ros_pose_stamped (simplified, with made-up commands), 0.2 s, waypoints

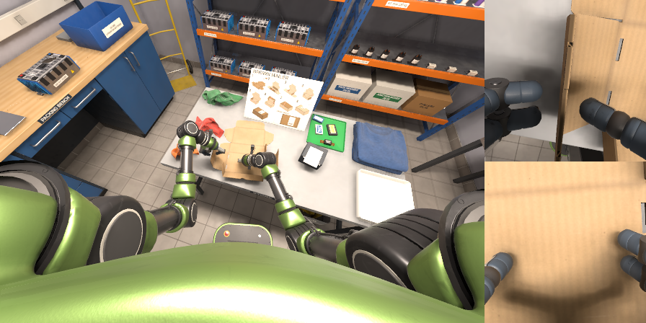R 518 -17 21, 38 -5 -92, -5 -100 3, 90, tips 0 -54 145, 12 52 147, -12 55 145. L 528 190 80, 8 -5 -100, -6 -100 4, 28, tips 0 19 128, 12 -25 130, -12 -25 130. Base. Camera 92 5 872, 45 3 -89, 6 -100 0
right_pose: {position: {x: 0.5185, y: -0.0168, z: 0.0208}, orientation: {x: 0.980, y: -0.022, z: 0.195, w: 0.021}}
right_gripper: {position: 0.0902}
right_thumb: {thumb_x: 0.0000, thumb_y: -0.0542, thumb_z: 0.1451}
right_index: {index_x: 0.0115, index_y: 0.0517, index_z: 0.1471}
right_middle: {middle_x: -0.0115, middle_y: 0.0547, middle_z: 0.1451}
left_pose: {position: {x: 0.5285, y: 0.1905, z: 0.0796}, orientation: {x: 0.999, y: -0.029, z: 0.040, w: 0.023}}
left_gripper: {position: 0.0276}
left_thumb: {thumb_x: 0.0000, thumb_y: 0.0195, thumb_z: 0.1280}
left_index: {index_x: 0.0115, index_y: -0.0251, index_z: 0.1296}
left_middle: {middle_x: -0.0115, middle_y: -0.0253, middle_z: 0.1299}
base: {forward: 0.0000, left: 0.0000, turn_left: 0.000}

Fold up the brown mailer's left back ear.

right_pose: {position: {x: 0.5158, y: -0.0188, z: 0.0080}, orientation: {x: 0.981, y: -0.019, z: 0.190, w: 0.026}}
right_gripper: {position: 0.0880}
right_thumb: {thumb_x: 0.0000, thumb_y: -0.0533, thumb_z: 0.1457}
right_index: {index_x: 0.0115, index_y: 0.0514, index_z: 0.1470}
right_middle: {middle_x: -0.0115, middle_y: 0.0521, middle_z: 0.1464}
left_pose: {position: {x: 0.5348, y: 0.1947, z: 0.1202}, orientation: {x: 0.995, y: -0.029, z: 0.081, w: 0.046}}
left_gripper: {position: 0.0301}
left_thumb: {thumb_x: 0.0000, thumb_y: 0.0239, thumb_z: 0.1282}
left_index: {index_x: 0.0115, index_y: -0.0231, index_z: 0.1306}
left_middle: {middle_x: -0.0115, middle_y: -0.0233, middle_z: 0.1309}
